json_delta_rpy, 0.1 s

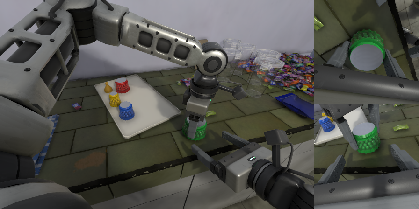R 394 63 39, 47 82 -32, 87 -50 0, 97. L 432 127 36, 0 0 -100, -99 -14 0, 69. Base. Head 34 38. Camera 111 49 356, 65 45 -61, 57 -83 0

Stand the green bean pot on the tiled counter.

{"left": {"position": {"x": 0.0, "y": -0.1, "z": -1.9}, "grip": 0.58}}
